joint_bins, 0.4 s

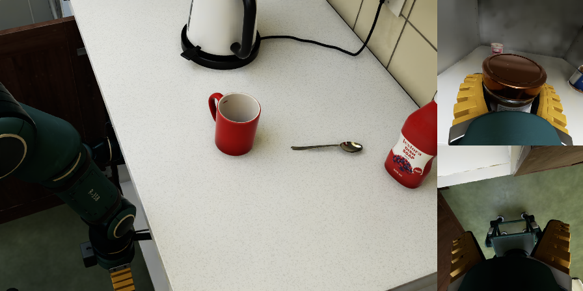R joints -32 56 -19 115 -9 18 29, 464 -25 230, 0 0 -100, 0 -100 0, 87. L joints 71 100 51 76 -71 -35 144, 651 380 89, 99 1 -14, 1 -100 0, 69. Torso joints 45. Camera 414 -500 1143, 29 59 -76, 93 -36 7

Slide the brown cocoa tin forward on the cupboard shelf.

128 128 128 128 128 128 128 254 128 129 128 127 126 128 130 246 128
